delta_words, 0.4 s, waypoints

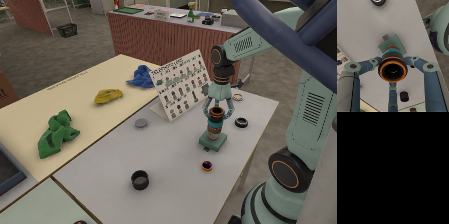R 180 529 658, 0 100 0, -16 0 -99, 55, tips 0 -36 146, 31 17 146, -30 18 146. Base. Camera 701, -2 62 79, 100 4 0

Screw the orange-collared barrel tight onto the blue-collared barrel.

R away 1 cw 48 close 15t500518494i475487490m524489491
